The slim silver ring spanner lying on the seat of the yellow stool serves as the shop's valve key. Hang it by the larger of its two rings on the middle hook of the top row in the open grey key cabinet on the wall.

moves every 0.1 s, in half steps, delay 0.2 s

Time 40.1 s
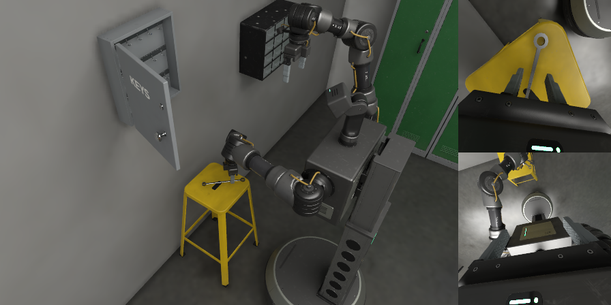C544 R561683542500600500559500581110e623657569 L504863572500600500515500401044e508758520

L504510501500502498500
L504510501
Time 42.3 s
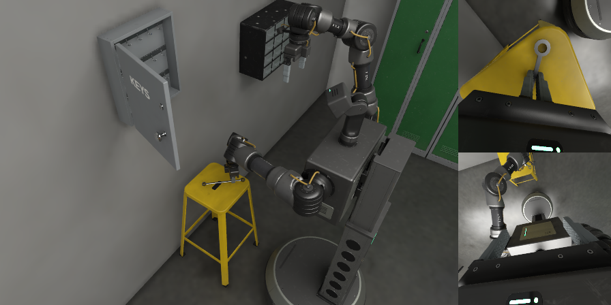C544 R561683542500600500559500581110e623657569 L505868572500600500514500401007e510762521

L500484500
L500470500
L500462500
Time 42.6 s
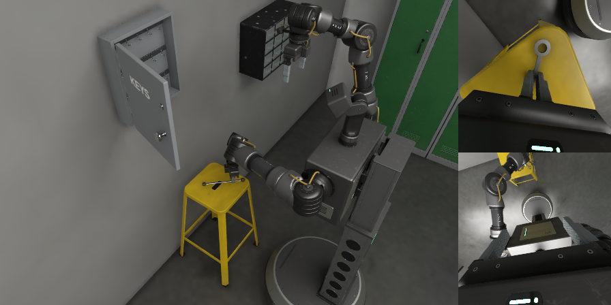C544 R561683542500600500559500581110e623657569 L505868572501600500514500401007e510761521

L500466500
L500478500
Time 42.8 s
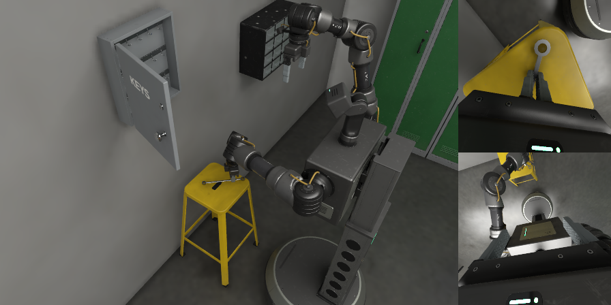C544 R561683542500600500559500581110e623657569 L505864572500600500514500401007e508758521

hold
hold
